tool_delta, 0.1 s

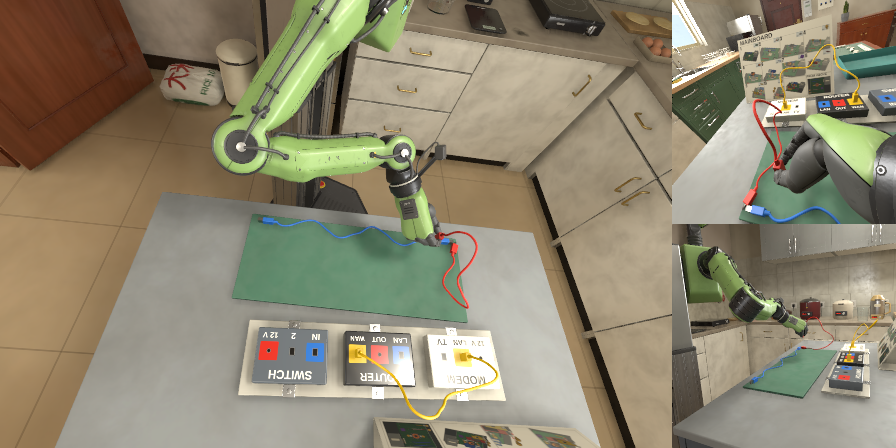R 302 575 324, 70 72 3, -11 15 -98, 2, tips 15 36 124, 16 60 125, 7 45 63, -10 43 56. Base. Camera 1538, 11 86 50, 99 -12 0

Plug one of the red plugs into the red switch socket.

R500500500500500500498t502519493i503481493m500500500r500500500 B500500475
